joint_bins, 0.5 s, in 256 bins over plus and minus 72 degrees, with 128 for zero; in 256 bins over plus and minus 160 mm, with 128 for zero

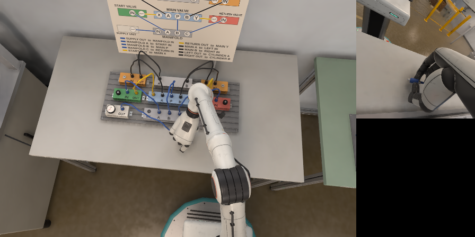R joints -16 40 81 -123 -108 66, 539 205 11, 1 1 -100, -92 39 0, 0, tips 25 53 153, 26 81 155, 9 62 91, -14 58 81, -31 59 74. Torso joints 469. Base. Camera 232 213 1230, 32 4 -95, 10 -99 0

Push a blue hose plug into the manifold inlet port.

116 99 156 118 168 132 0 128 128 128 128 128 128 128 130 127 127 130 127 128 128 127 128 128 128 128
